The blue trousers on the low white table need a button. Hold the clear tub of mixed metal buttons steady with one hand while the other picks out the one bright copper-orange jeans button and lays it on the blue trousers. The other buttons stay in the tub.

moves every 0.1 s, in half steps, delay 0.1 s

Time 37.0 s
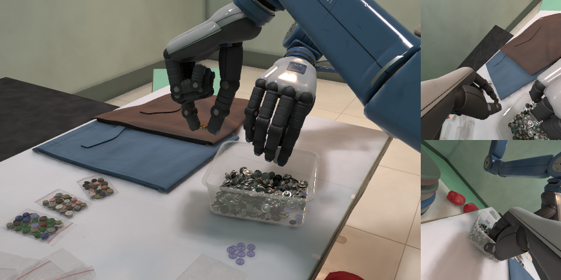C526 R534600433473589464479458412000t521556677i530575678m505576677r483578673l460574655e610469509 L494577417496598481591496458000t532448678i531413679m508443591r486447584l470446578e560539312

L437516553503504505500
L439524549
L446532544504502505500e480484541
L456540537504502505500e487488533
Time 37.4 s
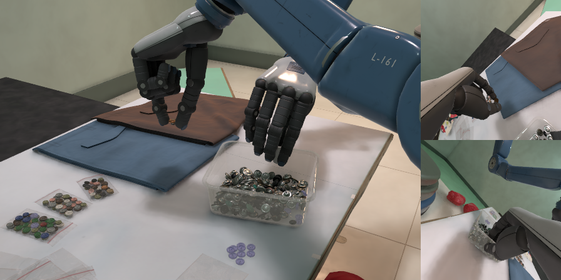C526 R534600433473589464479458412000t521556677i530575678m505576677r483578673l460574655e610468509 L480581429494598481590497456000t532448678i531413679m508443591r486447584l470446578e554535324

L466544530e494492529
L476548523504502505500e501496524
L485548514
L492546506
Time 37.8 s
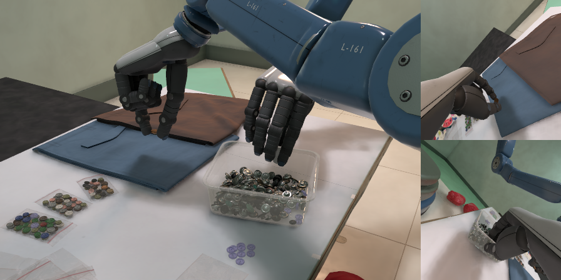C526 R534600433473589464479458412000t521556677i530575678m505576677r483578673l460574655e610469509 L472590436493598482589498455000t532448678i531413679m508443591r486447584l470446578e551532331

L495540503502500504500
L500536500
L503530501
L502522499
